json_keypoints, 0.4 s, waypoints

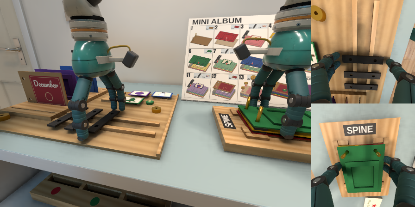R 520 -23 902, 1 -2 -100, 96 27 0, 96, tips 0 -59 146, 12 54 147, -12 54 147. L 368 281 888, 1 0 -100, -96 -27 -1, 110, tips 0 64 146, 12 -62 147, -12 -63 146. Base. Head 30 21. Camera 185 47 1021, 81 47 -36, 50 -87 0
{"right": {"points": [518.6, -20.6, 1021.8, 463.8, -38.6, 901.7, 575.3, -7.5, 902.0], "thumb": [0.0, -58.9, 145.7], "index": [11.5, 53.9, 146.6], "middle": [-11.5, 54.0, 146.6]}, "left": {"points": [366.3, 281.5, 1007.8, 305.5, 263.2, 886.9, 430.6, 298.8, 888.6], "thumb": [0.0, 64.4, 145.6], "index": [11.5, -62.5, 146.9], "middle": [-11.5, -63.1, 146.5]}, "base": [0.0, 0.0, 0.000], "head": [0.523, 0.365]}

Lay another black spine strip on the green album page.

{"right": {"points": [518.7, -21.1, 1022.0, 471.1, -37.1, 901.9, 568.3, -10.0, 902.1], "thumb": [0.0, -54.9, 145.7], "index": [11.5, 50.9, 146.6], "middle": [-11.5, 51.0, 146.6]}, "left": {"points": [366.0, 281.5, 1002.8, 310.0, 264.5, 881.9, 426.1, 297.5, 883.7], "thumb": [0.0, 58.4, 145.6], "index": [11.5, -55.5, 146.9], "middle": [-11.5, -54.1, 146.5]}, "base": [0.0, 0.2, 0.000], "head": [0.524, 0.364]}
